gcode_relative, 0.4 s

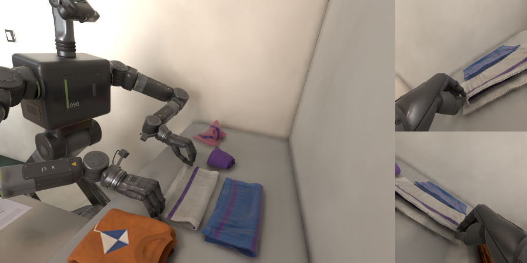R 549 -125 827, 47 19 -86, 85 15 50, 0, tips 14 38 126, 17 52 126, 4 51 126, -13 47 122, -28 49 110. L 508 130 835, 51 -2 -86, -85 -15 -50, 0, tips 14 -48 121, 22 -59 126, 4 -51 124, -13 -51 122, -27 -52 109. Base. Camera 842 -541 1304, -38 83 -40, 89 45 9

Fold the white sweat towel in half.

T1 G91 G1 X-3.4 Y-0.4 Z0.5
T1 M100 (thumb) -1.6 -17.0 8.3
T1 M100 (index) 1.0 11.9 5.0
T1 M100 (middle) -0.8 7.2 2.5
T1 M100 (ring) 0.0 4.6 0.2
T1 M100 (little) -0.1 3.5 0.0
T2 G91 G1 X-2.0 Y0.0 Z-0.2
T2 M100 (thumb) -2.0 16.1 7.3
T2 M100 (index) 0.6 -8.5 3.3
T2 M100 (middle) -0.3 -5.4 2.7
T2 M100 (ring) 0.0 -5.1 0.0
T2 M100 (little) 0.0 -5.0 0.0
